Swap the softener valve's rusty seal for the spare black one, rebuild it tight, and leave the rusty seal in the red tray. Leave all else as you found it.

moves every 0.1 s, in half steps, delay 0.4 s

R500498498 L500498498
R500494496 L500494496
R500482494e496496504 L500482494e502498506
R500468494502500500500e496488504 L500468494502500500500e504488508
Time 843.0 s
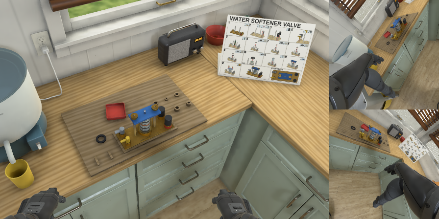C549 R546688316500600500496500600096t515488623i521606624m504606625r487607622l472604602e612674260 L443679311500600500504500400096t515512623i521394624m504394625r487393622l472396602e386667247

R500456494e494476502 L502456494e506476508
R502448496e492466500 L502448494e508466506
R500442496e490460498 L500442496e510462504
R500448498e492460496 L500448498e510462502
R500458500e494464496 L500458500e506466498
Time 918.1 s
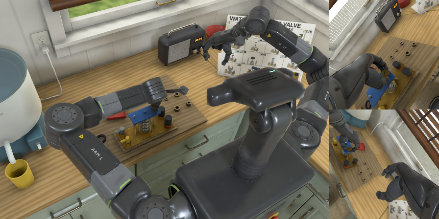C549 R558673466501600501412500548052t515513624i524580625m506581625r490540566l478539560e645657428 L501711436502600500532499405020t514471623i524437625m506435625r490460563l479461557e448648365

L500496498498382500500
L500496496498382500500r500499498l500499498
L500498496498382500500e585502533
Re502498500 L502498496496384500500t502488497i499506498m500506498r500500499l500500499e591478525
L502498496498384500500t499499500i500501500m500501500r500501501l500501501e593472519
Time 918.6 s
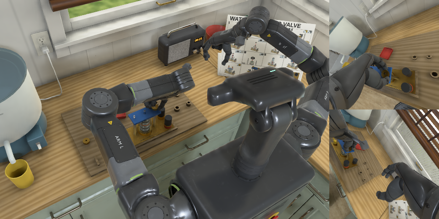C549 R558673466501600501412500548052t515513624i524580625m506581625r490540566l478539560e645657428 L501711436501600501599499490019t515471624i524437625m506435625r491460558l479460553e469652379

Re500500500 L502496496500426498500t499501500i500499500m500499500
L502496496500512498500t499502500i500499500m500498500e496494496
L500498496500584498500t500502500i499499500m500498500e448504490
L500500496502614500500t500503500i499499500m500498500e425510482
L500496498504616500500t500504500i499495499m500496500r500500502l500500502e423500477
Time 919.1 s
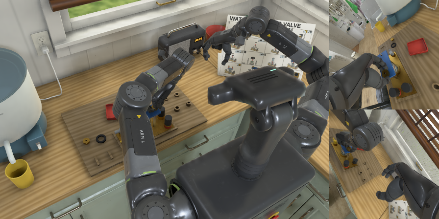C549 R558674466501600501412501548052t515513624i524580625m506581625r490540566l478539560e644657429 L501711436500600500566500575022t515471624i524435626m506434626r491460558l478460552e489649385

L500498498502618500500i500495499l501501504e421498471
L500496498502616500500i500496500r499499505l500500503
L500496496502616500500r499500504l500500502
L498498494502616500500t501501501l500500502e416492451
L498498496502614500500i500501500r500500502
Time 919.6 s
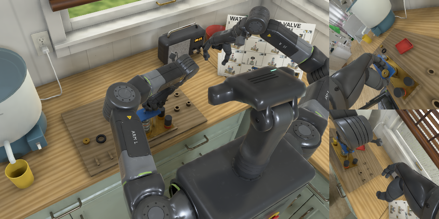C549 R558673466501600501412500548052t515513624i524580625m506581625r490540566l478539560e645657428 L501711436501600500600499505029t514475624i523431625m506430625r491460559l478460554e471649380

L498498496502614500500t501496501i500505500m500505500r500499503l501500503
L498500496500616500500t500495500i500506500
L498498498502608500500t500494500i500506500m500505500
L498498498502594498500t500494500i500506500m500505500e458498455
L498498498500582498500t500495499i500502499m500503499
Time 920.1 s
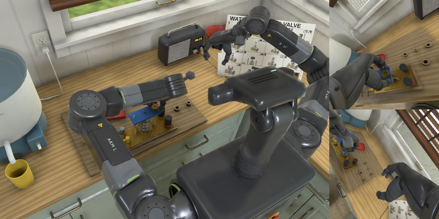C549 R558673466501600501412500548052t515513624i524580625m506581625r490540566l478539560e645656428 L501711436501600500554500416033t515477625i523429626m506429625r490460564l478461558e449647366

L498498500500544498500t501487496i499505498m500506497r500500497l500500498e483518485
L498498500500480498500t501479492i499509496m500509495e498526504
L498498498500432498500t501477492i499509497m500509496r500500497l501500497
L500496500500406498500i499510497m500510496r500500497l501500497
L500496500500392500500r500500497
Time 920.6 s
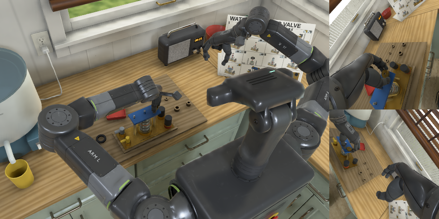C549 R558673466501600501412500548052t515513624i524580625m506581625r490540566l478539560e645657428 L501711436500600500471500404022t516472625i524436625m506435626r490459566l479461560e440649356

L500496500500384502500r500500497l500500498
L500496500500380502500r500500497l500500498
L498496498498380500500
L498496498498384500500t504478492m499511496r500499497l500499498e592504557
L500496498498382502500
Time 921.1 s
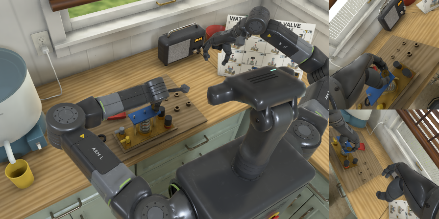C549 R558673466501600501412500548052t515513624i524580625m506581625r490540566l478539560e645656428 L501711436502600500539499408019t515470624i524437625m506435625r490460561l479461555e449649367

L500496498498384502500
Re502500500 L500496496498382500500r500499498l500499498e585516535
Re502502500 L500496496498382500500t503482495i498508498m500510497r500499499l500499499e587492527
L500496496498384500500t501492498i499504499m500504499e591476523
L500496496498390500500t499500500i500501500m500499500r500501501l500501501e587480517
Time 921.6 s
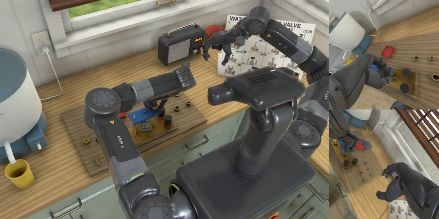C549 R558673466501600501412500548052t515513624i524580625m506581625r490540566l478539560e645657428 L501711436501600501599499488019t515470624i524437625m506435625r490459558l478460553e471652380

L500496496500460498500t499501500i500499500l500501501
L502498496500548498500t499502500i500499500m500498500e474496493
L500498494500602498500t500503500i500499500m500498500e432512486
L500498496502616500500t500505500i500497500m500496500e421514481
L500496498504616500500t500503500i500497499e423498475
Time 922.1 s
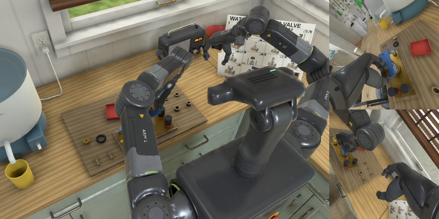C549 R558673466501600501412500548052t515513624i524580625m506581625r490540566l478539560e645656428 L501711437500600500565500576021t515471624i524435625m506433625r490459557l478459552e489649385

L500498498502616500500t500503500m500499500r500500502l501500502e423488469
L500498496502614500500i500498500r500500504l501502503
L500494496502614500500i499499501m501500500r500501504l501501505e418486455
L498500494502614500500t500501500r500502503
L498498496502614500500r500501503l500500503
